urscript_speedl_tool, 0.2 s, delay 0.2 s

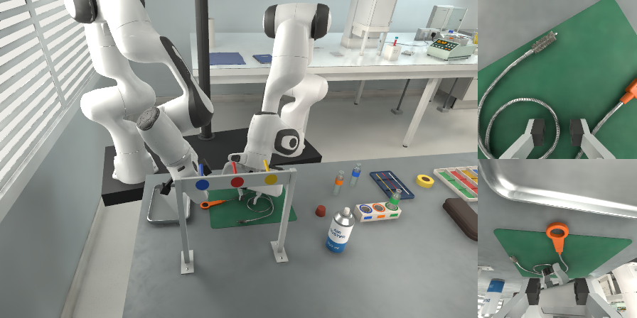R -91 580 674, 44 89 12, -28 0 96, 35. L 50 644 697, -17 88 -44, -93 0 37, 26. Camera 663, 2 57 82, 100 -3 0

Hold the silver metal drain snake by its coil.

speedl(in_tool([0.000, 0.000, 0.000, 0.00, 0.00, 0.00]), a=5) # right
rq_move(144) # right
speedl(in_tool([-0.004, 0.000, 0.008, 0.00, 0.00, 0.00]), a=5) # left
rq_move(172) # left
